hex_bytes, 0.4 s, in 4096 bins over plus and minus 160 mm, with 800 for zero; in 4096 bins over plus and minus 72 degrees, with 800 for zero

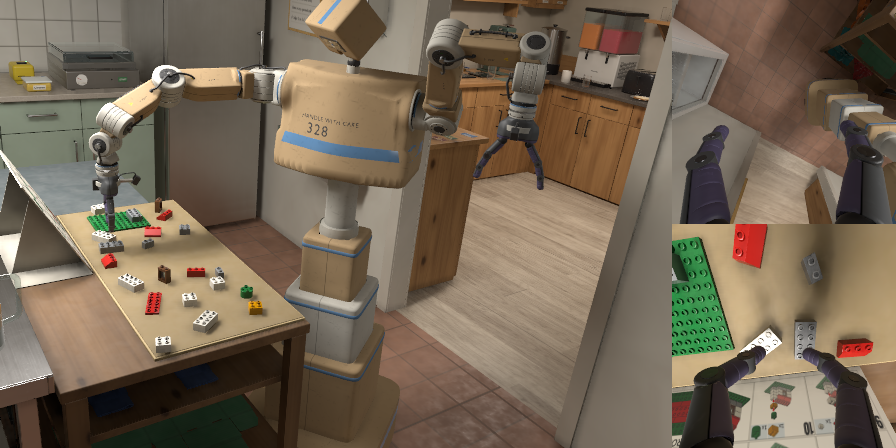R -573 751 1669, 0 100 0, 41 0 -91, 42, tips 0 -29 146, 0 30 147. L 451 448 1442, 0 100 0, -94 0 34, 126, tips 0 75 146, 0 -74 147. Base. Camera 831, 3 38 92, 100 -9 0

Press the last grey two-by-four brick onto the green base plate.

8107F47F7800800800A8F8008008008008008007E88017FA8008008000008008008008008008007AF7CB866
